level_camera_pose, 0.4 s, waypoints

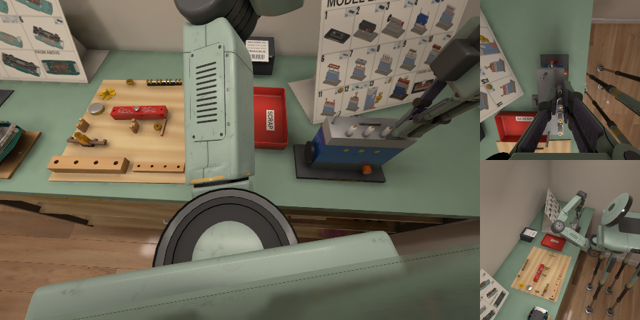R 297 260 213, 0 100 0, -5 0 -100, 9. Base. Head -8 61. Camera 449, 0 88 48, 100 0 0
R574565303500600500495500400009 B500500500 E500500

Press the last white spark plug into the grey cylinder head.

R574567303500600500495500400000
